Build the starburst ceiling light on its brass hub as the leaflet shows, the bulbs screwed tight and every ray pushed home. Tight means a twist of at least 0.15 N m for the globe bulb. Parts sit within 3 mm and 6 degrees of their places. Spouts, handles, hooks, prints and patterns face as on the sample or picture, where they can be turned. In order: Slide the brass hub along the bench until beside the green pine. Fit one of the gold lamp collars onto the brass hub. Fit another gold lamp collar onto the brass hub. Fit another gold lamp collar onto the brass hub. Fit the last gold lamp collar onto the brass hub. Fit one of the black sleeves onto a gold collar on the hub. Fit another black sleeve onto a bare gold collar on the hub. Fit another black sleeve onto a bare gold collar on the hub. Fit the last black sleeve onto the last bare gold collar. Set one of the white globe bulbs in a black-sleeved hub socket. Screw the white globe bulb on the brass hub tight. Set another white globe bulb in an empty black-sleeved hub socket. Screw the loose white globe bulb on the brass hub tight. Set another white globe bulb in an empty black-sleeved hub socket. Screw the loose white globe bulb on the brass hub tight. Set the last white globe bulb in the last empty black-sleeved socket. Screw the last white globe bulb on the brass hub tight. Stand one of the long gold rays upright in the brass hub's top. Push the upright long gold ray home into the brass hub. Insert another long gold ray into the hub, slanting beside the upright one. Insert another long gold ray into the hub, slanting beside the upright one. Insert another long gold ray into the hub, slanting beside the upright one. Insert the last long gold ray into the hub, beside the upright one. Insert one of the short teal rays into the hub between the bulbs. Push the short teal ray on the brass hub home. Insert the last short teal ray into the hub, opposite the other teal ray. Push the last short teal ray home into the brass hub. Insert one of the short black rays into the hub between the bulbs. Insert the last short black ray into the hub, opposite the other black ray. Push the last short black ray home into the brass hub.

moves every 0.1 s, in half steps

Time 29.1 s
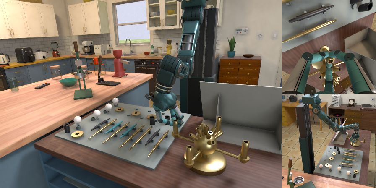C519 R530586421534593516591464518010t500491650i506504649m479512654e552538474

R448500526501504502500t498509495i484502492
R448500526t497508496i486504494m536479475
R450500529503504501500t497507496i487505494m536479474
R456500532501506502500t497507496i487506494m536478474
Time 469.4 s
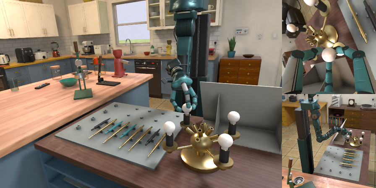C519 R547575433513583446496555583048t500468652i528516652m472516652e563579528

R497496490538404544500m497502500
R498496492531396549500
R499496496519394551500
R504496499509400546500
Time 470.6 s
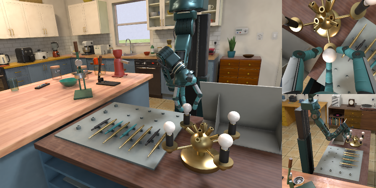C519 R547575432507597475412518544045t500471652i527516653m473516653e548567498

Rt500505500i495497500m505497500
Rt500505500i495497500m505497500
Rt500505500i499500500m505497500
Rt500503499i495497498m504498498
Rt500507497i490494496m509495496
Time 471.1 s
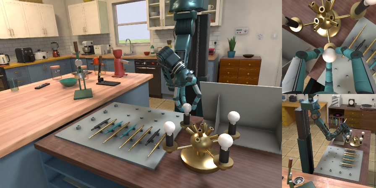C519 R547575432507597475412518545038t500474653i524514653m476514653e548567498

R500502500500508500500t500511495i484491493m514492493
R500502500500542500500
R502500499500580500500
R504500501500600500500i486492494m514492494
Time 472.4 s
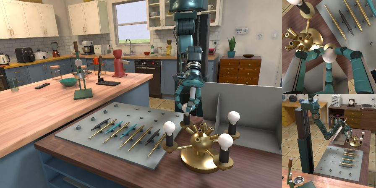C519 R547575432480596483505518598036t500475652i524514653m477513652e564572502

Rt500499500i501500500m499500500
Rt500499500
Rt500498500i501501500m499501500
Rt500498500i502501500m498501500
R501500502502494499500t500494500i505503500m495503500
R499500503505458503500t500493500i505503500m495503500
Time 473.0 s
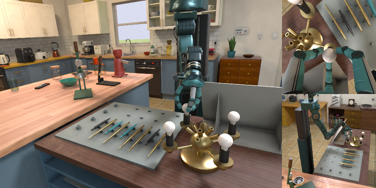C519 R548575432480597483503518598044t500470653i527516653m474515653e564572502

R497500503508420506500i503502500
R496500501506402506500
R496500501506396506500
R496500501505396509500
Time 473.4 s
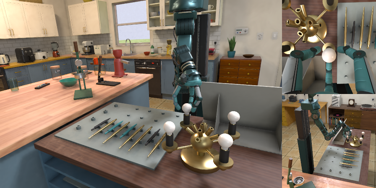C519 R547575432488597478442511581053t500465653i530517653m470517653e556571501

R497500499503404510500
R499498498502438506500
hold
hold
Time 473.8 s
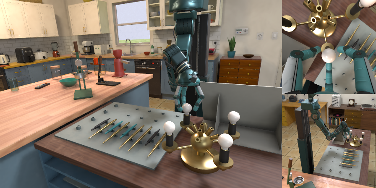C519 R547575432494597475412507546053t500465653i530517653m470517653e551568497

R503500501499500498500
hold
R500500500
hold
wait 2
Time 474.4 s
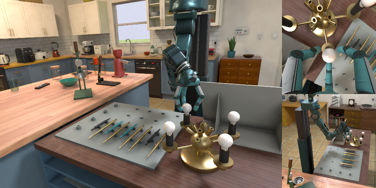C519 R547575432495597475411507546053t500465653i530517653m470517653e551568497

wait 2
Rt500505500i495497500m505497500
hold
Rt500505500i495497500m505497500
Rt500505500i495497500m505497500
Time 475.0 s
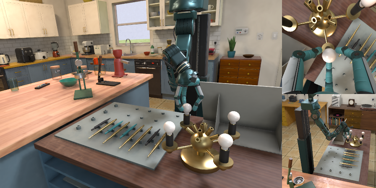C519 R547575432495597475411507546043t500470653i526515653m475515653e551568497

Rt500505500i495497500m505497500
Rt500505500i499499500m505497500
Rt500503499i495497498m504498498
R500500500500502500500t500507497i489494495m509495495
Rt500508497i488493495m511494495
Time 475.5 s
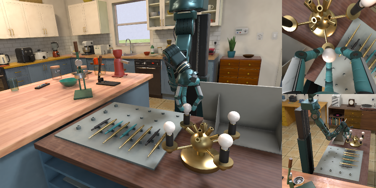C519 R547575432495597475412507546037t500474653i524514653m477513653e551568497

R500498500500508500500
R500498500501544502500t500507497
R502500499501584502500
R504500499500604500500
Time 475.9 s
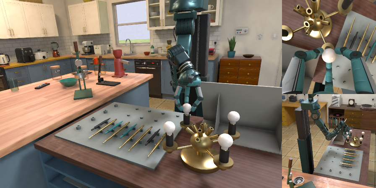C519 R547575432487597479430506571036t500474652i523513653m477513653e555570499

R504500499500610500500
R504500499500610500500t500509497i488493495m512493495
R503498497499602503500t500510496i486492494m513493494
R502498499499566503500t500511496m514492494
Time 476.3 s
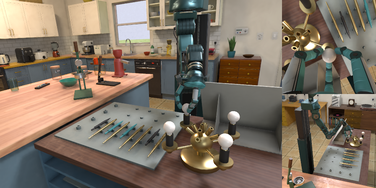C519 R547575432476597493500507600036t500474652i523513653m477513652e564569497

Ri485492493
R501498502500504500500
hold
Rt500508497i489494495m511494495
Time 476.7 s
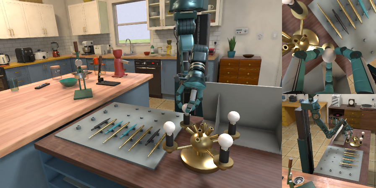C519 R547575432475597496511507599036t500474652i523513653m478513652e566569496

Rt500503499i496498499m504498499
Rt500499500i501500500m499500500
Rt500499500i501501500m499501500
Rt500498500i501501500m498501500
Rt500498500i502501500m498501500
R500500500500492500500t500495500i505503500m495503500
R500500500500456500500t500494500m495503500
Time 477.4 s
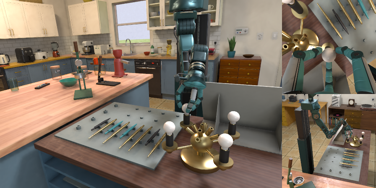C519 R547575432475597496511507599043t500470653i526515653m475515653e565569497

R499500503501416502500t500496500
R496500506501394502500
R495500504500390500500
R494500502502390499500
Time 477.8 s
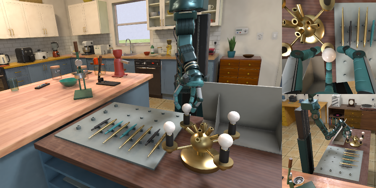C519 R547575432482596481444506582052t500465653i530517653m470517653e558570500

R496500499502398499500
R497500499499434498500
hold
hold
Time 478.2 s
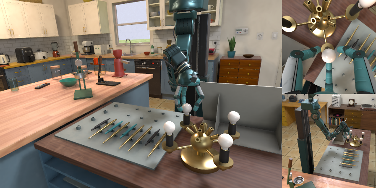C519 R547575432494596474411506546052t500465653i530517653m470517653e552568498

hold
hold
R500500500t500503500i496498500m503498500
Rt500505500i495497500m505497500
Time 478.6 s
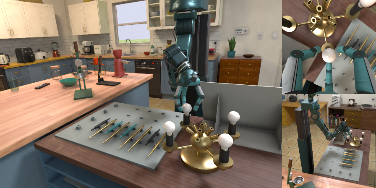C519 R547575432494596474412507546051t500466653i529517653m471517653e552568497

Rt500505500i494497500m505497500
Rt500505500i494497500m505497500
Rt500505500i494497500m505497500
Rt500505500i499499499m505497499
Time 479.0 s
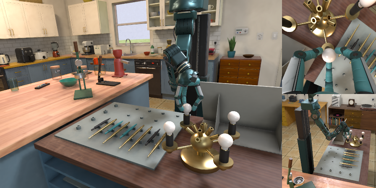C519 R547575432494596474412507546039t500472653i524514654m476514653e552568497

Rt500502499i495497498m504498498
Rt500506497i490494495m509495496
Rt500508497i487492495m511493495
R500500500500508500500
R502500499500544500500
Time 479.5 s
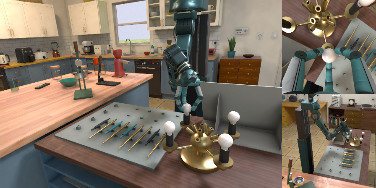C519 R547575432493597475413507548036t500474652i523513653m477513653e552568498

R504500499501584502500
R504500499501606502500i489494495
R504500499500610500500t500508497i487493495m512493495
R504500499500610500500t500510496i486492494m514492494
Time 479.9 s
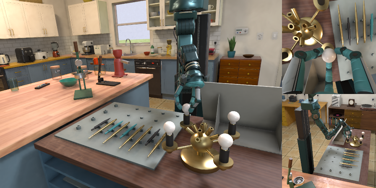C519 R547575432478597488472506596036t500474652i523513653m477513653e560570499

R504500499498602501500t500511496i484491493m515492493
R504498499498566501500
R503498501
R503498501500504500500
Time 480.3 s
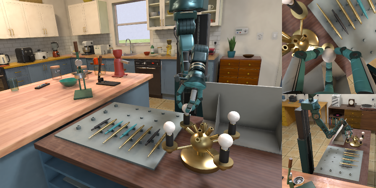C519 R547575432474597496512507599036t500474652i522513653m477513652e566569496

hold
Rt500508497i488493495m511494495
Rt500503499i496498499m504498499
Rt500499500i501500500m499500500
Rt500499500m499501500
Rt500498500i501501500m498501500
Rt500498500i502501500m498501500
R500500500500492500500t500495500i506503500m495503500
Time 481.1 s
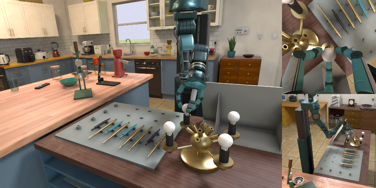C519 R548575432474597496511507599043t500470653i526515653m475515653e566569496

R498500501502456499500t500494500i506503499m495503500
R499502503502416499500t500496500i504502499
R497502505500394500500
R495500504499390498500
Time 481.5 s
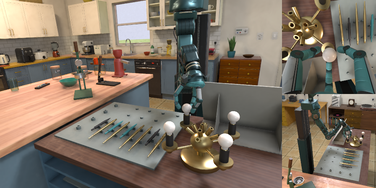C519 R548575432480597483453506588053t500465653i530517653m470517653e561570499

R494500502499390498500
R496500499499396498500
R498500501499434498500
hold
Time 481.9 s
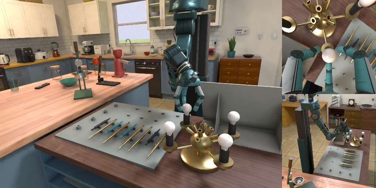C519 R547575432494596475412507546053t500465653i530518652m470517653e552568498

R503500501502496499500
hold
hold
Rt500503500i498499500m503498500
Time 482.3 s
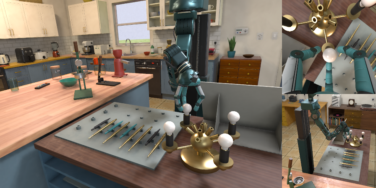C519 R548575432494597475411506546053t500465653i530518652m470517653e552568497

Rt500506500i496497500m505497500
Rm505497500
Rt500506500i496497500m505497500
Rt500505500i496497500m505497500
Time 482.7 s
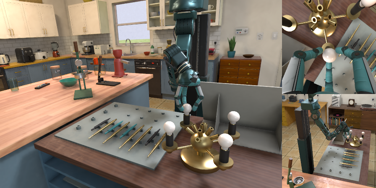C519 R547575432494597475411506546040t500473653i526515653m476514653e552568497

Rt500505500i496497500m505497500
Rt500501500i499499500m502499499
Rt500505498i494496498m507496497
Rt500509496i488493495m512493494
R499500498500508500500t500512495i485491493m515491493
R501500497500546500500
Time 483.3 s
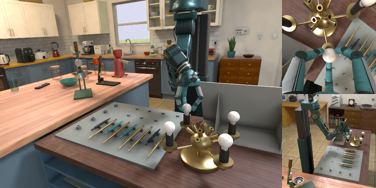C519 R547575432494597476412506548036t500475652i524514652m478513653e552568497

R504500499500584500500t500510496
R504500499500604500500
R503500497500610500500
R503500497498612501500
